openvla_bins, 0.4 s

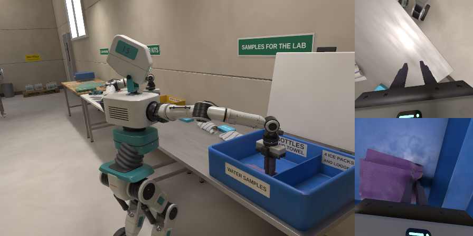R 429 273 1197, 8 95 29, 53 21 -82, 12. L -195 -69 2086, 7 96 28, -100 5 7, 42. Base. Camera 687, -7 -96 -28

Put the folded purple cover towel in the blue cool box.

131 131 124 128 128 128 100 128 128 128 128 128 128 84 128 128 128
